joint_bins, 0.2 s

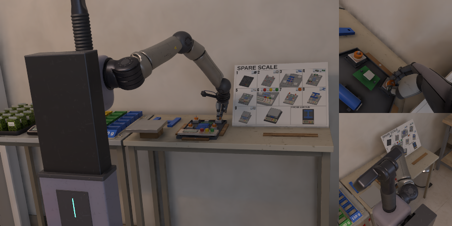R joints 116 28 -20 75 -102 34 85, 552 -386 38, 0 20 -98, 100 0 0, 12, tips 13 28 104, 20 52 105, 5 53 105, -8 36 47. Torso joints 766. Base. Camera -1246 -754 550, 92 31 -25, 30 -95 -8

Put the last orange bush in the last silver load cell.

128 128 128 128 128 128 128 0 128 127 128 128 128 128 128 128 128 128 128 128 128 128 128 128
